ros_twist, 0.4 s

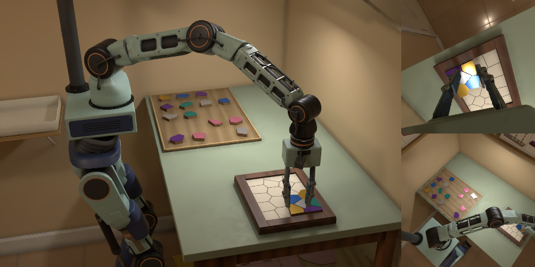R 520 -451 72, 0 -1 -100, -99 17 0, 46. Base. Camera 39 -1551 907, 16 87 -47, 98 -20 -3

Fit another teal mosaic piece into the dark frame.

twist: {linear: {x: -0.036, y: 0.151, z: 0.028}, angular: {x: 0.01, y: 0.01, z: 0.63}}
gripper: {position: 0.067}
cmd_vel: {linear: {x: 0.000, y: 0.000}, angular: {z: 0.000}}
